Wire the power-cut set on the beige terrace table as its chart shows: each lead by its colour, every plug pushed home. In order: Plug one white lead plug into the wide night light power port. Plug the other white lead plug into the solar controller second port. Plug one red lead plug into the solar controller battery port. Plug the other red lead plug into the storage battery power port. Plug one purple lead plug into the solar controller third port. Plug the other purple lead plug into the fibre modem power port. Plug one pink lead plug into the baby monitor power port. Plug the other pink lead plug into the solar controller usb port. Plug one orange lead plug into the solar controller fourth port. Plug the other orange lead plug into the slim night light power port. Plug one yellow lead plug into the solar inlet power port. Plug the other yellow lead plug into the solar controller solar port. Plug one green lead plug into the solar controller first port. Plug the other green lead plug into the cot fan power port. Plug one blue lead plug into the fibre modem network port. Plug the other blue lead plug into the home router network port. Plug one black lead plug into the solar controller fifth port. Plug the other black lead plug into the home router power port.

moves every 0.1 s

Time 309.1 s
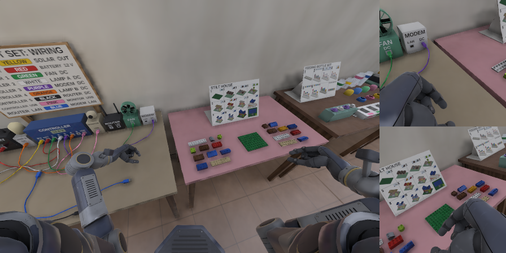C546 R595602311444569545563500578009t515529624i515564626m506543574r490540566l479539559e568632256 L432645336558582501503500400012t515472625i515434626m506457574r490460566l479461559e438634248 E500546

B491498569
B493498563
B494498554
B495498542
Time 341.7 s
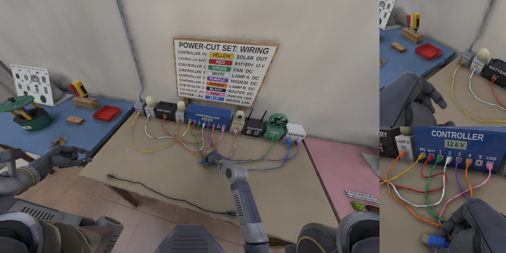C546 R522663340445582515526500597004t516532625i516559626m506543574r490540566l479539559e550634230 L404602312557570544562500421011t515472625i515435626m506457574r490460566l478461560e431631258 E500546

Rt501519494i503483493
Rt501512496i502490496m500500497r500500497l501500497
R501499500t501510497i501492497m500500497r500500497
R503491500m500500497r500500497l501501498
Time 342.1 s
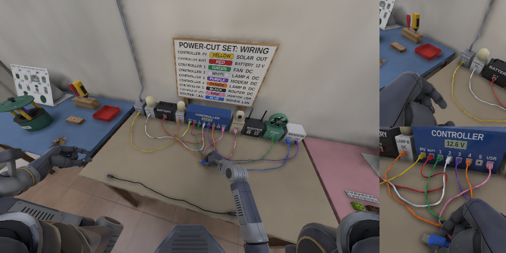C546 R522663340445582514526500597003t516533624i516559625m506544570r490540562l479539556e550634230 L404602312557570544562500421011t515472625i515435626m506457574r490460566l478461560e431631258 E500546

R506480500t500508498m500500497r500500497l500500498
R514471500500503500500m500500497r500500497l500500498
R522465502500506500500i501492498m500500497l500500498
R531464504500510500500m500500497r500501498l500501498
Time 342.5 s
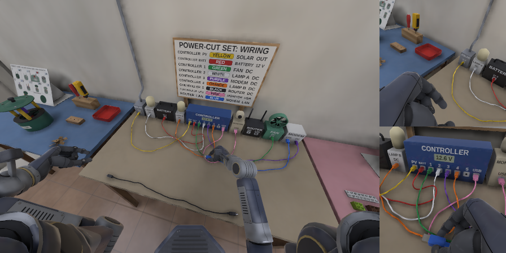C546 R529649341446582518532500595004t515533624i516559626m506544566r491540559l479540553e550634232 L404602312557570544562500421011t515472625i515435626m506457574r490460566l478461560e431632258 E500546

R539467506500514500500t501510497i501490497m500500497l500501498
R543472507500517500500t501508498i501492498r499501498
R546477509500518500500m500501498r499501499l500501499
R545482509500518500500t501509497i501491497
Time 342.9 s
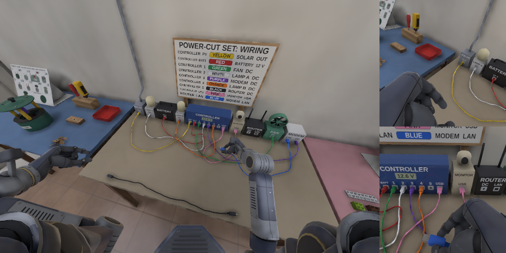C546 R548638345452582532555500583004t515533624i516559626m506544563r490541557l478541552e551635237 L404602312557570544562500421011t515472625i515435626m506457574r490460566l478461560e431631258 E500546

R545486510501518500500t501508498i501492497r500502499
R543490510501518500500
R542493510500519500500
R539495510500519499500
